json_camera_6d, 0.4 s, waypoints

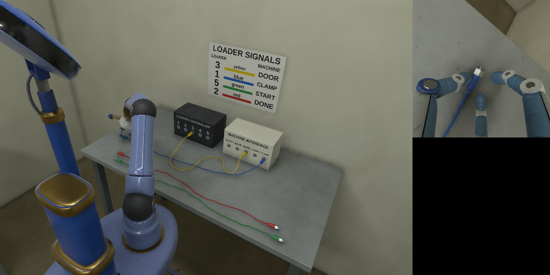R -447 -27 1523, -37 51 78, 51 -60 62, 36, tips 0 -26 147, 23 13 147, -22 13 146. Base. Camera 874, 3 -83 -55
{"arm": {"position": [-0.447, -0.027, 1.523], "rotation": [-0.782, -0.622, 0.039, 0.505, -0.596, 0.624], "gripper": 0.036, "thumb": [0.000, -0.026, 0.147], "index": [0.023, 0.013, 0.147], "middle": [-0.022, 0.013, 0.146]}, "base": [0.000, 0.000, 0.000]}

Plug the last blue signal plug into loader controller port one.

{"arm": {"position": [-0.444, -0.013, 1.535], "rotation": [-0.811, -0.585, -0.019, 0.484, -0.689, 0.540], "gripper": 0.033, "thumb": [0.000, -0.023, 0.147], "index": [0.021, 0.012, 0.147], "middle": [-0.020, 0.012, 0.146]}, "base": [0.000, 0.000, 0.000]}
